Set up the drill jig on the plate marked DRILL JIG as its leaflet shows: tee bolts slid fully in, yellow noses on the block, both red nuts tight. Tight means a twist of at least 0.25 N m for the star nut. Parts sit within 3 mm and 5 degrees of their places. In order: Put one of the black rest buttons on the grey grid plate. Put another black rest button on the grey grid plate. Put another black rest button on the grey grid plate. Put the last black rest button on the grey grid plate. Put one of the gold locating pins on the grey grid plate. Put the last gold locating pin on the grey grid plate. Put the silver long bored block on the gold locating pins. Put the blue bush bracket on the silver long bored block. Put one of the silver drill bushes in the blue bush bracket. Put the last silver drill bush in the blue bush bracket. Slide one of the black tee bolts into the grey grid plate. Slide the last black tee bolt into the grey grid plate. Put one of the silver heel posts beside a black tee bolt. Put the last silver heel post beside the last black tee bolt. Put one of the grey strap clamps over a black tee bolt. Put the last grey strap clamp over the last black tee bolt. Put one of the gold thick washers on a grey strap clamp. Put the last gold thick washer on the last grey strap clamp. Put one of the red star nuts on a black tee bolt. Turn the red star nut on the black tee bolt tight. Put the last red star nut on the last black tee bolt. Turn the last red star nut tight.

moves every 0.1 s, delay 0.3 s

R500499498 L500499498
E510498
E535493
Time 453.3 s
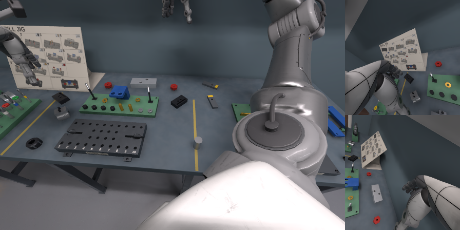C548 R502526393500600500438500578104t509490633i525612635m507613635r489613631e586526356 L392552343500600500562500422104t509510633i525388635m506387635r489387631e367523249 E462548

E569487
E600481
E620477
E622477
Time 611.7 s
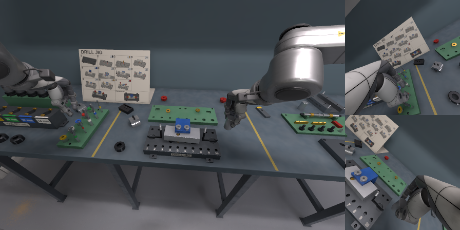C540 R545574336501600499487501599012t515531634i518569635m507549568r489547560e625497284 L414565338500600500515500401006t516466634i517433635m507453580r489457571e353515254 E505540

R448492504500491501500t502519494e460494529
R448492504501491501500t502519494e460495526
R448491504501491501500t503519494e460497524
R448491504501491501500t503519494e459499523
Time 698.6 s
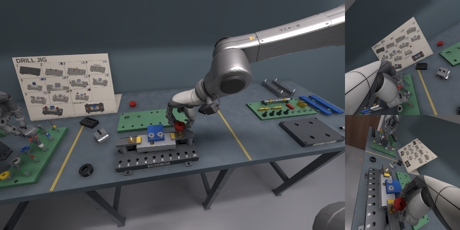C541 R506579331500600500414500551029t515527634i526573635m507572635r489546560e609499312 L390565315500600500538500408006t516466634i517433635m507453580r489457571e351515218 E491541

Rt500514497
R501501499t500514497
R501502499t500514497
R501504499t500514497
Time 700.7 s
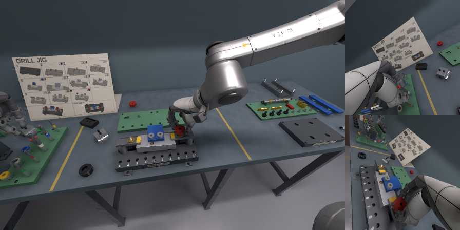C541 R506583331500600499431501572029t515527634i526573635m506571635r489546560e605497315 L390565315500600500538500408006t516466634i517433635m507453580r489457571e351515218 E491541

R501500499501556499500t500514497e431489516
R501500499501556498500t500514497
R501500498501556498500t500514497
R501500498500555499500t500514497e454505508
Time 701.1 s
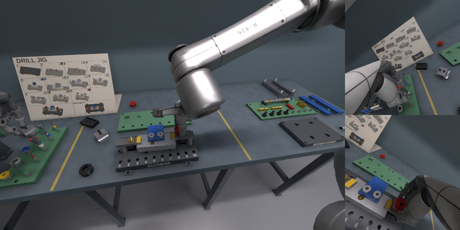C541 R507583331499600499513501599029t515527634i526573635m506571635r489546560e577490323 L390565315500600500538500408006t516466634i517433635m507453580r489457571e351515218 E491541

R501500498500555499500t500514497
R501500499500556499500t500514497
R501500499500556499500t499514497
R500500499499556500500t499514496e492514509
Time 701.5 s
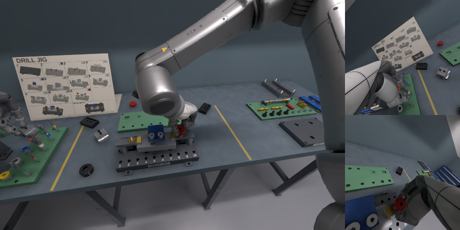C541 R507583330499600500581500559029t515527634i526573635m506571635r489546560e558491327 L390565315500600500538500408006t516466634i517433635m507453580r489457571e351515218 E491541

R500500499499556500500t499514496
R501500499500556500500t499514496
R501500499500555500500t499514497e515513506
R501500499499556501500t499514497
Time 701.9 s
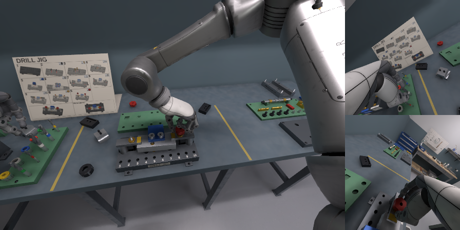C541 R507584330500600500600500492029t515527634i526573635m506571635r489546560e555495330 L390565315500600500538500408006t516466634i517433635m507453580r489457571e351515218 E491541

R501500499499556501500t499514497
R501500500500556501500t499514497
R501500500500556501500t499514497
R501500500499556501500t499514497m501496499
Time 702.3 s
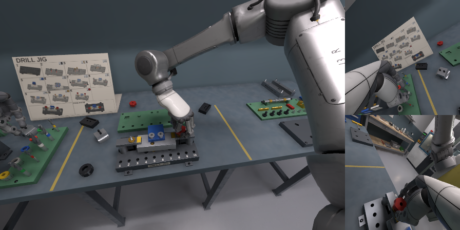C541 R506583330501600500555500416029t515527634i526573635m506571635r489546560e564500332 L390565314500600500538500408006t516466634i517433635m507453580r489457571e351515218 E491541

R501500500499556501500t499514496
R501500499500556501500t499514496
R501500499500556502500t499514497e546493478
R502500500500553502500t499509498i499495499m500497499
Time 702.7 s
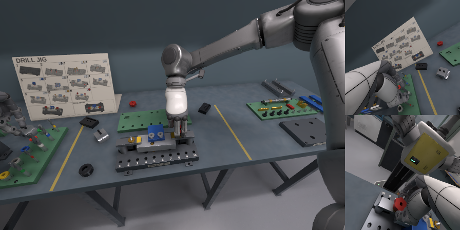C541 R506584330501600500487500401029t515527634i526573635m507571635r489546560e577502331 L390565314500600500538500408006t516466634i517433635m507453580r489457571e351515218 E491541

R502500500500543502500t500502500i500499500m500499500
R501499500500530502500t500499500i500501500m500501500
R501499500500515501500
R501500499i500501500m500501500
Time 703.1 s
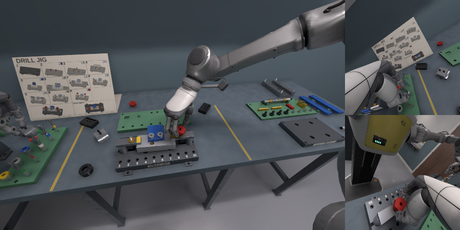C541 R506584331501600500421501438029t515527634i526573635m507571635r489546560e594499322 L390565314500600500538500408006t516466634i517433635m507453580r489457571e351515218 E491541

Rt500499500i500501500m500502500
Rt499496500i500504500m500504500
Rt499492500i500507500m500509500r500498504
Rt499494500i500507500m500508500r500499506
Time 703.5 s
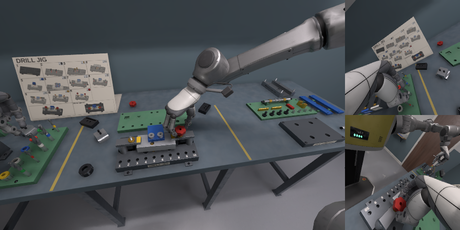C541 R506584331500600500411500454032t514525634i526574635m507573635r489546560e600497318 L390565315500600500538500408006t516466634i517433635m507453580r489457571e351515218 E491541

R501499499500499500500t500497500r500499507
R501499499500490500500r500499506
R501499499501477500500r500499505
R501500499501462500500r500499504
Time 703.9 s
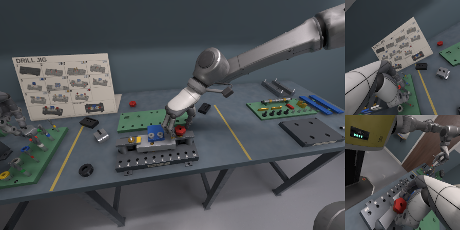C541 R506584331500600500411500454047t513519634i526582635m507582635r489545566e600497318 L390565314500600500538500408006t516466634i517433635m507453580r489457571e351515218 E491541

R500499499500449500500
R500500499499443500500e452510526
R500500499500441499500
R501499498500441499500
